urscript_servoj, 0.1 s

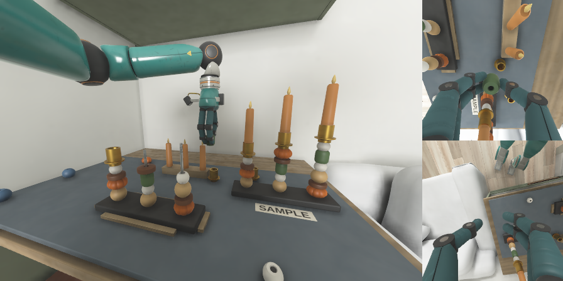R joints 126 56 -78 110 -63 91 150, 391 -70 294, 1 -1 -100, -36 93 -1, 34, tips 0 -26 146, 12 25 147, -12 25 147. L joints 68 83 -40 100 -88 98 62, 472 381 168, 1 0 -100, 88 47 0, 19, tips 0 18 145, 12 -18 146, -12 -19 146. Torso joints 449. Base. Head 46 11. Camera 170 67 246, 68 70 -19, 72 -70 0
servoj([2.2025, 0.9844, -1.3533, 1.9183, -1.1058, 1.5969, 2.6221]) # right
rq_move(186) # right
set_thumb([0.000, -0.026, 0.146]) # right
set_index([0.012, 0.025, 0.147]) # right
set_middle([-0.012, 0.025, 0.147]) # right
servoj([1.1937, 1.4472, -0.6934, 1.7496, -1.5332, 1.7090, 1.0804]) # left
rq_move(216) # left
set_thumb([0.000, 0.018, 0.145]) # left
set_index([0.012, -0.018, 0.146]) # left
set_middle([-0.012, -0.019, 0.146]) # left
set_torso([0.449])
set_base([0.000, 0.000, 0.0000])
set_head([0.8002, 0.1931])

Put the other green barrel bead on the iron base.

set_thumb([0.000, -0.026, 0.145]) # right
set_middle([-0.012, 0.025, 0.146]) # right
servoj([1.1880, 1.5333, -0.6388, 1.9230, -1.4296, 1.7383, 1.1512]) # left
rq_move(246) # left
set_thumb([0.000, 0.003, 0.139]) # left
set_index([0.012, -0.007, 0.142]) # left
set_middle([-0.012, -0.005, 0.141]) # left
